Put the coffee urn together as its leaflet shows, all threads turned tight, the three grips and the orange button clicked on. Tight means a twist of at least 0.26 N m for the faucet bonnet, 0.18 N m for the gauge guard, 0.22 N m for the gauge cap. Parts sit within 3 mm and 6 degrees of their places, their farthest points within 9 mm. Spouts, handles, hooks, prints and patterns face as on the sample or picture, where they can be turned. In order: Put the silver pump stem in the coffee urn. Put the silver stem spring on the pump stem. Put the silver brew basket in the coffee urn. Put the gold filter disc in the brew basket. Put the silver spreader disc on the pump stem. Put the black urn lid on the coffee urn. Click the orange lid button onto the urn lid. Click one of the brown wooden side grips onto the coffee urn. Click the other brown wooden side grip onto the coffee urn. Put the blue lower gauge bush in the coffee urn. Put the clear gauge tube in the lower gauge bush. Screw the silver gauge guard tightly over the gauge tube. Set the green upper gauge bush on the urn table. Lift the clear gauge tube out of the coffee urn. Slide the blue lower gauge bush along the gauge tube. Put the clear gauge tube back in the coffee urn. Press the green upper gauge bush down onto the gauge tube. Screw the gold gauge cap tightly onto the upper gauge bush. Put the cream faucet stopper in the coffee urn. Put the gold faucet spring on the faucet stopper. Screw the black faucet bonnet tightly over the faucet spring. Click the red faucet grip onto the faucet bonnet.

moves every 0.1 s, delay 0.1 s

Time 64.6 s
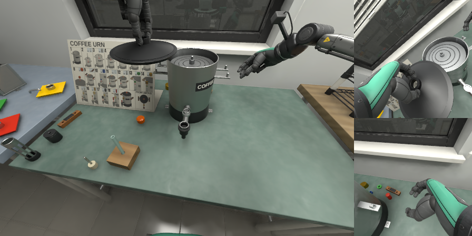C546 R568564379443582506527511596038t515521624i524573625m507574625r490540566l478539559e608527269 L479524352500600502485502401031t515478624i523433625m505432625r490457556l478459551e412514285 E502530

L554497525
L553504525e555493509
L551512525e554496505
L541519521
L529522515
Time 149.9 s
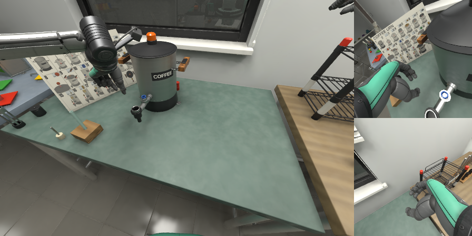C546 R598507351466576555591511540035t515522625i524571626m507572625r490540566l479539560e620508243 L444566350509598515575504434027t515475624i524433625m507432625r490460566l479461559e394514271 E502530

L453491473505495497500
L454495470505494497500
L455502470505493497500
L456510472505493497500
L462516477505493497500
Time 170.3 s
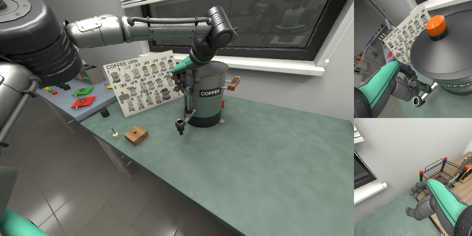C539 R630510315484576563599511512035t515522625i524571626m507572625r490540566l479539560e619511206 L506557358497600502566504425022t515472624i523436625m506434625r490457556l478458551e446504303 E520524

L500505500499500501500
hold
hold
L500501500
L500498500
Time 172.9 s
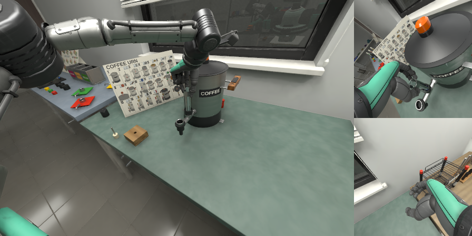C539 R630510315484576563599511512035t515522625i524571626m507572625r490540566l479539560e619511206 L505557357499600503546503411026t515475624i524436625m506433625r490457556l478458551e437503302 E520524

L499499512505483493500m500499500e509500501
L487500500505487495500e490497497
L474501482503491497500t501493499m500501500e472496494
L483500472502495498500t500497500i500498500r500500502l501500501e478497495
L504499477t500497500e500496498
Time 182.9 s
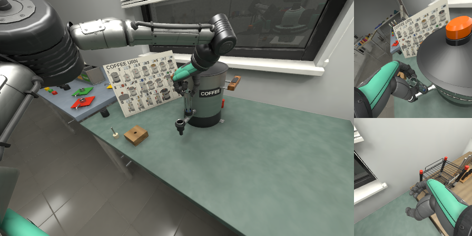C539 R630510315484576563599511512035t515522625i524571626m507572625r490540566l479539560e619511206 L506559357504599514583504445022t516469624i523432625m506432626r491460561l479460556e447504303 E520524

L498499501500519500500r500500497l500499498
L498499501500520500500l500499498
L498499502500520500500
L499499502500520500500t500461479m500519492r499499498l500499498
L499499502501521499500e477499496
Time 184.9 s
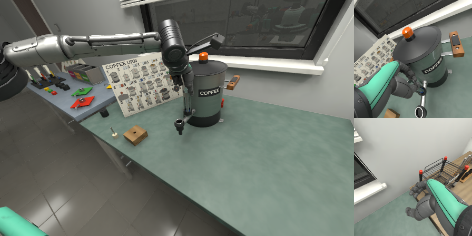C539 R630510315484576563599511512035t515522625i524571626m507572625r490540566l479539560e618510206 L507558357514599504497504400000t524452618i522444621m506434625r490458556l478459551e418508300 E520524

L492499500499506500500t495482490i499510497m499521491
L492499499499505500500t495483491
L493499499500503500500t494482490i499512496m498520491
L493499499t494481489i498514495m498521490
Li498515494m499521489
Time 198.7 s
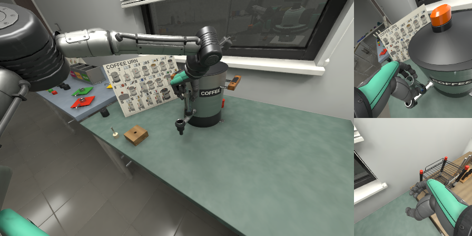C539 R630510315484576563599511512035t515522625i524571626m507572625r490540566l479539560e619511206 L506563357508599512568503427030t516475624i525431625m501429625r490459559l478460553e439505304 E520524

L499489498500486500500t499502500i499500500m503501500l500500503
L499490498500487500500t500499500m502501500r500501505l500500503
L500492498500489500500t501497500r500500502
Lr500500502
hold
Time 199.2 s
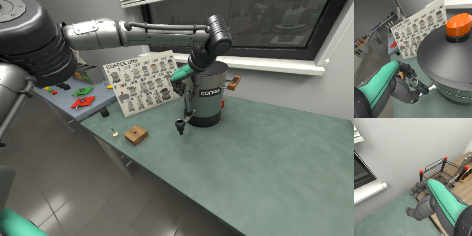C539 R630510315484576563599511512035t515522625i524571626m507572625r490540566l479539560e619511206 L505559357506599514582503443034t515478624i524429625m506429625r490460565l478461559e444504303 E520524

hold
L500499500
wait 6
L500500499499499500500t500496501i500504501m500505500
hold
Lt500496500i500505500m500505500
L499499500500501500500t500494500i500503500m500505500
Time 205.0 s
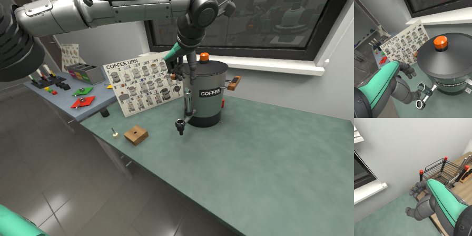C539 R630510315484576563599511512035t515522625i524571626m507572625r490540566l479539560e619510206 L504542357510599510555503416042t515482624i524425625m506425625r490460566l479461560e434499300 E520524

L485465503500510501500
L487480503500507501500
L494490502500503500500
hold
hold
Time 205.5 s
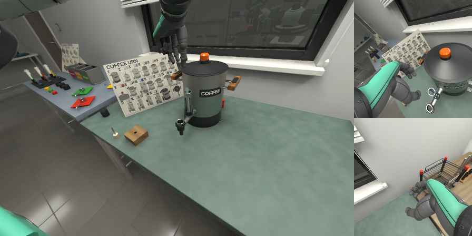C539 R630510315484576563599511512035t515522625i524571626m507572625r490540566l479539560e619511206 L499530358510599509545503411042t515482624i524425625m506424625r490460566l479461560e428496296 E520524

hold
B500501499
B500504495
B499509487
B498516478
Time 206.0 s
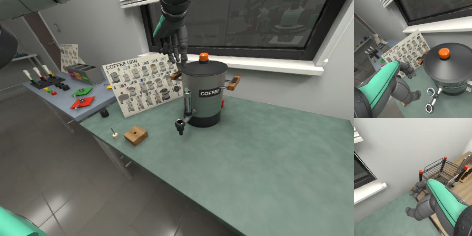C539 R630510315484576563599511512035t515522625i524571626m507572625r490540566l479539560e619511206 L499530358510599509545503411042t515482624i524425625m506424625r490460566l479461560e428496296 E520524

B497523468
B497530459
B496535451
B496541444
B496546436
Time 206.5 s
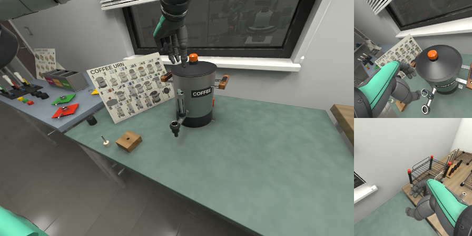C539 R630510315484576563599511512035t515522625i524571626m507572625r490540566l479539560e621511208 L499530358510599509545503411042t515482624i524425625m506424625r490460566l479461560e428496295 E520524

B496551430
B496554424
B496558420
B496561416
B496563414
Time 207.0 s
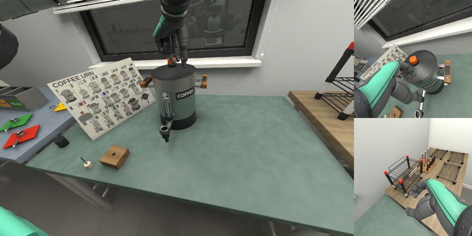C539 R630510315484576563599511512035t515522625i524571626m507572625r490540566l479539560e622511209 L499530358510599509545503411042t515482624i524425625m506424625r490460566l479461560e428496294 E520524

B496563412
B496564411
B496564411
B496563413
B496561416
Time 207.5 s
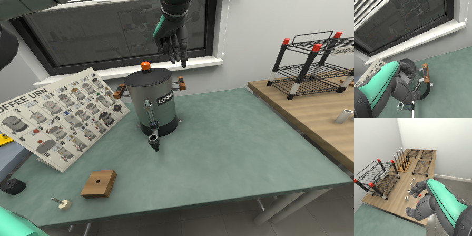C539 R630510315484576563599511512035t515522625i524571626m507572625r490540566l479539560e622511210 L499530358510599509545503411042t515482624i524425625m506424625r490460566l479461560e428496294 E520524

B496559419
B496556423
B496551428
B496547435
B496542441
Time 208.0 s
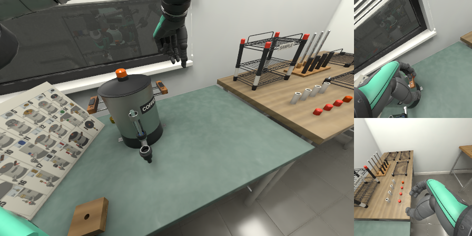C539 R630509315484576563599511512035t515522625i524571626m507572625r490540566l479539560e622511209 L499530358510599509545503411042t515482624i524425625m506424625r490460566l479461560e429496295 E520524

B496537449
L500500500 B497531457
B497525466
B498518474
B498511483
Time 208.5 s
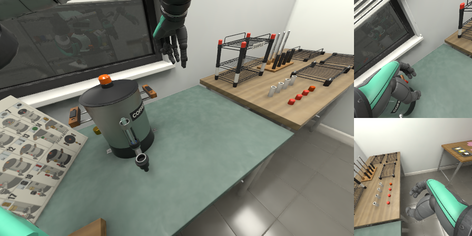C539 R630510315484576563599511512035t515522625i524571626m507572625r490540566l479539560e620511207 L499530358510599509545503411042t515482624i524425625m506424625r490460566l479461560e429496296 E520524

B500505493
hold
hold
hold
hold
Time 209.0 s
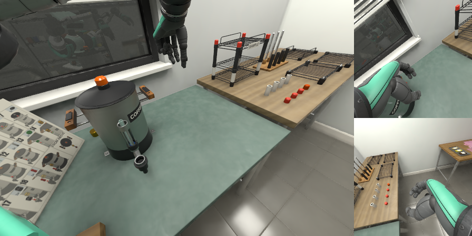C539 R630510315484576563599511512035t515522625i524571626m507572625r490540566l479539560e619511206 L499530358510599509545503411042t515482624i524425625m506424625r490460566l479461560e428496296 E520524

hold
L486497506500505500500
L471495513500510501500
L456496519500515501500
L449500520500518501500e456518490
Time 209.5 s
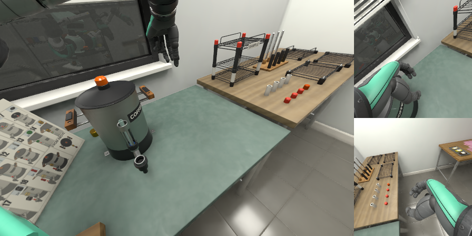C539 R630510315484576563599511512035t515522625i524571626m507572625r490540566l479539560e619511206 L492529361510599508537503407042t515482624i524425625m506424625r490460566l479461560e423497296 E520524

L445505519499520501500e454522487
L444508517499520501500e456525485
L443509514500520502500e460526484
L442507513501520502500e465523482
L441502511501520502500
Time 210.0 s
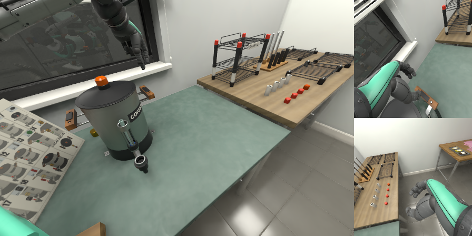C539 R630510315484576563599511512035t515522625i524571626m507572625r490540566l479539560e619511206 L464532370509600503503503400042t515482624i524425625m506424625r490460566l479461560e402509289 E520524

L441499509500521502500
L442496508500521502500
L444496508501521502500
L446499507501520501500
L449506507501520501500
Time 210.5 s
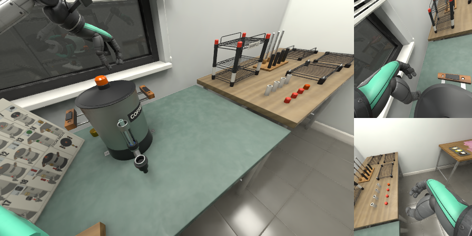C539 R630509315484576563599511512035t515522625i524571626m507572625r490540566l479539560e619511206 L435530374507600501468503405042t515482624i524425625m506424625r490460566l479461560e391517282 E520524

L453517506501521501500e496505496
L457529506501520502500e497507498
L464540505501518501500
L472550504501516501500
L480555503501513501500
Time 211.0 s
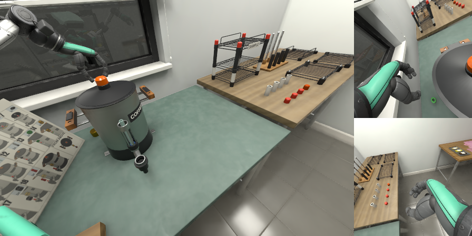C539 R630510315484576563599511512035t515522625i524571626m507572625r490540566l479539560e619511206 L414544378506600499439503421042t515482624i524425625m506424625r490460566l479461560e389522282 E520524

L484557502501511501500
L489558501501509501500
L492558501501508501500
L494557501500506500500e501510502
L496554500500505500500e503508505
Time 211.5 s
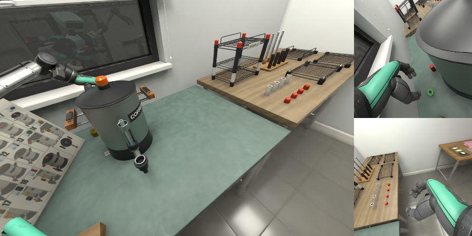C539 R630510315484576563599511512035t515522625i524571626m507572625r490540566l479539560e619511206 L407573378505600500426503433042t515482624i524425625m506424625r490460566l479461560e388530282 E520524

L497547500501504500500
L499541500501504500500
L499536500500503500500
L500529500500502501500
L500517500
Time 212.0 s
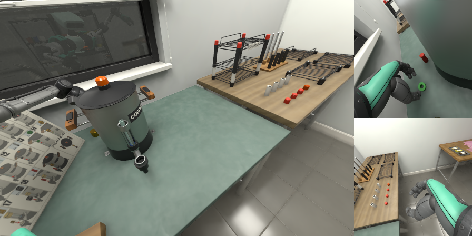C539 R630510315484576563599511512035t515522625i524571626m507572625r490540566l479539560e619511206 L406596379505600499421503438042t515482624i524425625m506424625r490460566l479461560e390535285 E520524

L500506500
hold
hold
hold
L500502498t500499500m500501500
L501506497500501499500t500491499i499503500m500504499r500499499l500500499
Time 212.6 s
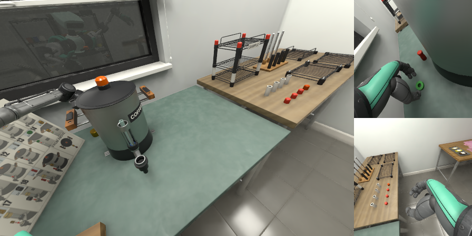C539 R630510315484576563599511512035t515522625i524571626m507572625r490540566l479539560e619511206 L406599379505600499421503439042t515482624i524425625m506424625r490460566l479461560e390536285 E520524

L501510497t500498500i500501500m500502500r500499500l501500500
L501512499t500497500i500501500m500501500
L500512500t501488498i499506499m500506499r500500499l500500499
L500511500t500497500i500504500m500504500r500500501l500501500
L500506500t500499501i500503501m500504501l500500501
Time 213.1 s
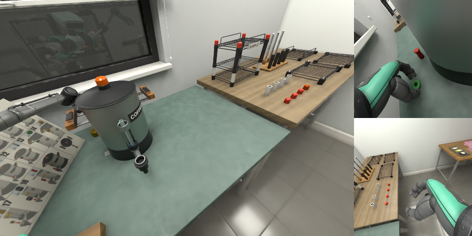C539 R630510315484576563599511512035t515522625i524571626m507572625r490540566l479539560e619511206 L407604378505600499421504439031t515475624i524428625m506428625r490459565l479461559e390538286 E520524

Lt499501501i500502501m500503501r500500501l500500501
Li500504500m500499500
Lt500496500i500506500
Lt500501500i500505500
Lt501492498i499504499m500505499r500500499l500500499
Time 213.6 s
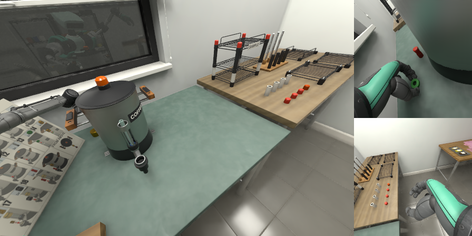C539 R630510315484576563599511512035t515522625i524571626m507572625r490540566l479539560e619511206 L407605378506600499421504439025t515473624i524433626m506431625r490460566l479461560e391538286 E520524

Lt502479493i499509497m500511497r500500497l501500497
Lt504467487i498514494m499516494
Li498516494r500500497l501499497
Lt503473489i498515495m499513495r500500497l501500497
Lt503473489i498514495m500516493r500500497l500500498
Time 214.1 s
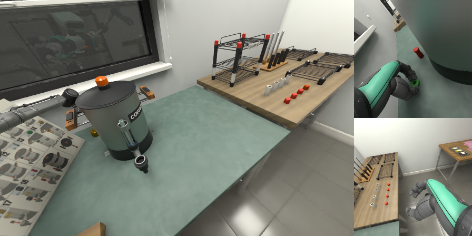C539 R630510315484576563599511512035t515522625i524571626m507572625r490540566l479539560e619511206 L407604378506600500421504439017t516467623i524437624m505433625r490460563l479461557e391538286 E520524

Lt501487496i498508498m501509497r500500499
L500502500t500501501i499500500m500501500r500500502l500500501
Lt500502500i500499500m500499500r500500502
L500503500t500502500i500498500m500498500l500500502
L500504500t500502500i500497500m500497500l500500501
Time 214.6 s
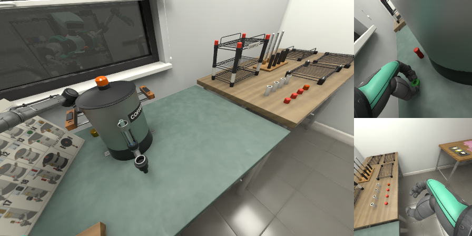C539 R630510315484576563599511512035t515522625i524571626m507572625r490540566l479539560e619511206 L407604378506600500421504439019t516468623i524436625m505433625r490460562l479461556e391538286 E520524

L500505499t500502500i500497500m500497500
L499505499t500503500i500497500m500497500
Lt500503500r500500501
Lt500503500m501500500
Lt500504501i500499500r500500502l500500502
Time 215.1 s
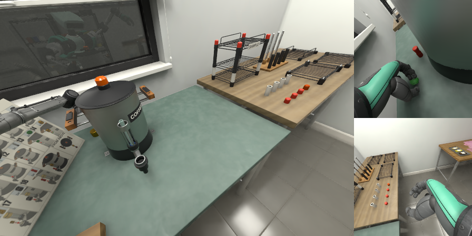C539 R630510315484576563599511512035t515522625i524571626m507572625r490540566l479539560e619511206 L407606378506600499421504439027t516472623i524431625m505428625r490460563l479461557e391538286 E520524

Lt500499501i500503500m501504500r500500503l500500503
L500500500m500504500
Li500503500m500505500
Lt500501500i500499500m500505500
Lm500505500
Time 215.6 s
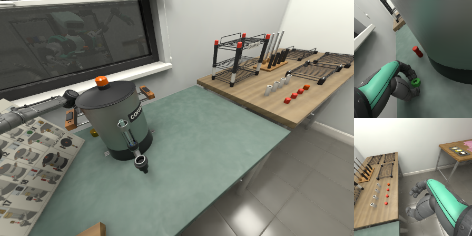C539 R630510315484576563599511512035t515522625i524571626m507572625r490540566l479539560e619511206 L407606378506600499421504439025t515473624i524433625m506433625r490460566l478461560e391538286 E520524

Lm500505500
Lm500505500
Li500499500m500505500
Lm500505500
Lm500505500
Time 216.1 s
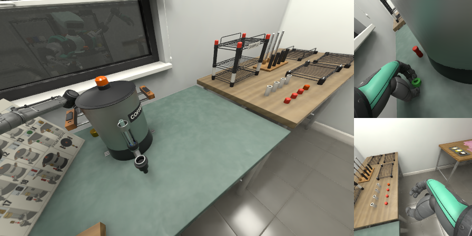C539 R630510315484576563599511512035t515522625i524571626m507572625r490540566l479539560e619511206 L407606378506600499421504439023t515474624i524431625m506441625r490460566l478461560e391538286 E520524

Li500499500m500505500
Lm500505500
Lt500493499i499503500m500502499r500500499
Lt501480494i499510498m499507495r500500497l500500498
Lt500497500i500503500m500501500r499500500l501500500
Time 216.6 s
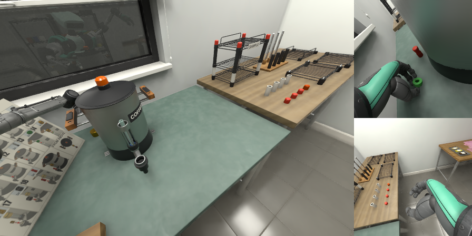C539 R630510315484576563599511512035t515522625i524571626m507572625r490540566l479539560e619511206 L407606378506600499421504439018t515473624i524431625m506448625r490460566l478461560e391538286 E520524

Lt499501502i500502501
Lt499504503i500501501l500500501
Lt500498501i500504500
Lt500495500i500505500
Lt500495500i500504500
